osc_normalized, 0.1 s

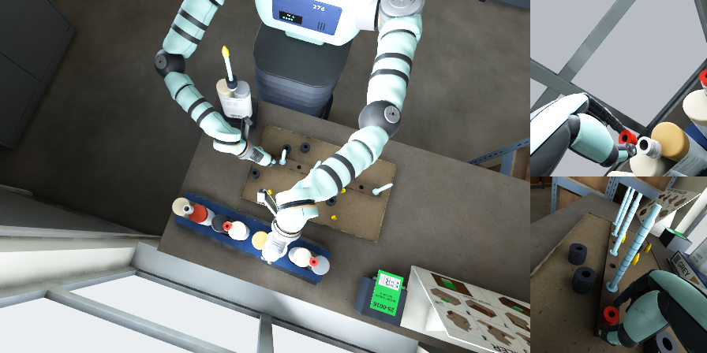R 447 7 35, -31 13 -94, 39 92 0, 18, tips 13 18 104, 12 61 105, 5 36 62. L 730 105 267, 0 0 -100, -100 8 0, 8, tips 12 -24 104, 13 -51 105, 6 -38 52. Base. Camera 721 90 1061, -20 -7 -98, -31 95 0

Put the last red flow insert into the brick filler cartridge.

[0.007, -0.002, 0.005, 0.000, 0.000, 0.000, 0.60, 0.000, 0.014, 0.000, 0.000, -0.012, -0.001, 0.000, 0.000, 0.000, 0.000, 0.000, 0.000, 0.000, 0.000, 0.000, 1.00, 0.000, 0.000, 0.000, 0.000, 0.000, 0.000, 0.000, 0.000, 0.000, 0.000, 0.000, 0.000]
